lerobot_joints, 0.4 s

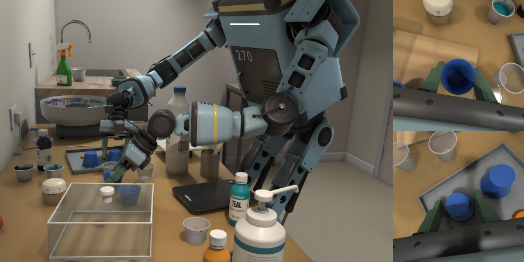R joints 71 22 -65 67 -106 45 -36, 598 -56 714, 27 58 -77, 91 -42 -1, 58. L joints 62 19 -42 68 -146 48 5, 674 155 726, 59 -27 -76, -41 -91 1, 51. Torso joints 424. Base. Camera 949 1093 1117, -48 -84 -25, -87 48 5
{"right_j1.pos": 71.1, "right_j2.pos": 21.9, "right_j3.pos": -64.8, "right_j4.pos": 67.4, "right_j5.pos": -106.0, "right_j6.pos": 45.0, "right_j7.pos": -36.2, "right_grip.pos": 53, "left_j1.pos": 62.4, "left_j2.pos": 18.6, "left_j3.pos": -42.4, "left_j4.pos": 67.8, "left_j5.pos": -146.3, "left_j6.pos": 48.3, "left_j7.pos": 5.3, "left_grip.pos": 47, "t1.pos": 424.3, "forward.pos": 0.0, "left.pos": 0.0, "turn_left.pos": 0.0}

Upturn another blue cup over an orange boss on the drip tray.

{"right_j1.pos": 73.5, "right_j2.pos": 26.0, "right_j3.pos": -62.4, "right_j4.pos": 74.6, "right_j5.pos": -102.3, "right_j6.pos": 51.3, "right_j7.pos": -29.4, "right_grip.pos": 57, "left_j1.pos": 61.2, "left_j2.pos": 22.6, "left_j3.pos": -40.2, "left_j4.pos": 77.4, "left_j5.pos": -142.4, "left_j6.pos": 47.9, "left_j7.pos": 4.6, "left_grip.pos": 46, "t1.pos": 424.3, "forward.pos": 0.0, "left.pos": 0.0, "turn_left.pos": 0.0}
